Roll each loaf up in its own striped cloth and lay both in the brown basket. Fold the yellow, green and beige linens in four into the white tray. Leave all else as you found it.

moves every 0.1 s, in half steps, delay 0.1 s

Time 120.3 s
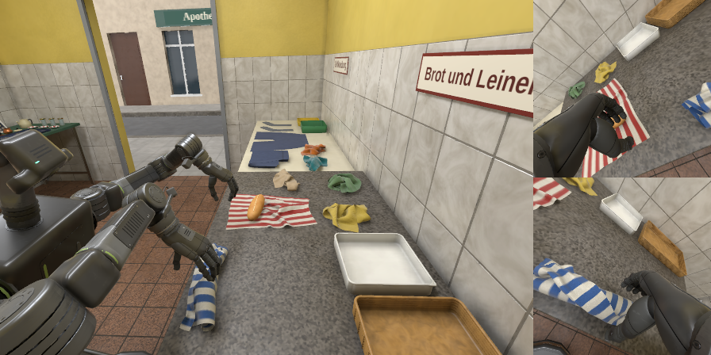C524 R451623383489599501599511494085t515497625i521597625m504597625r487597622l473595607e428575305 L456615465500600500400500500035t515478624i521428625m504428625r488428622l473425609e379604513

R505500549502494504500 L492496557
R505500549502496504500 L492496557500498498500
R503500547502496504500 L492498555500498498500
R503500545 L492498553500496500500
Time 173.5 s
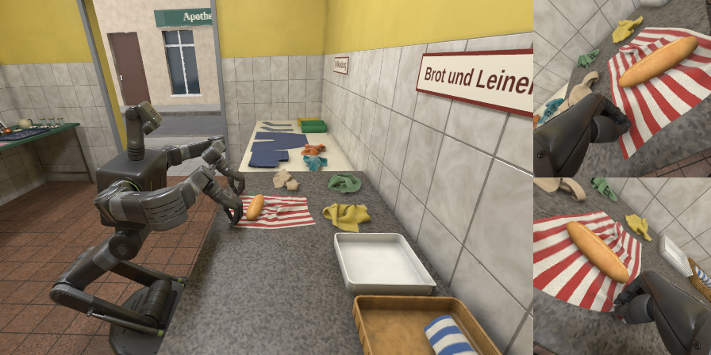C524 R464644471500600501600500500000t514540625i521550625m503549625r487547622l472549610e432583392 L461644528500600499400500500000t515451623i524449626m506452625r487453621l473451609e426606606

R522460498 L525454497
R528464499 L528460499t501506501i499502499m499497500r500496500l500496500
R534470498 L534464498t501506501i499502499m500497500
R538476498 L540468498
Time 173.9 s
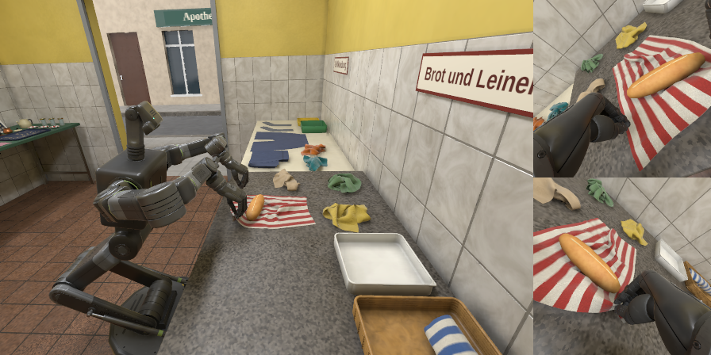C524 R469636471500600501600500500000t514540625i521550625m503549625r487547622l472549610e431581392 L467635527500600500400500500000t515453624i522447627m504452625r487452621l473449609e428602604

R540482498 L544476499t501494497i499508497m500501499
R538486500 L542482499t502489496i499510497m500502499
R528492499 L532490500t501494498i499507498m500500499e507490487
R518496498 L520494498t500502500i499504499m500498501
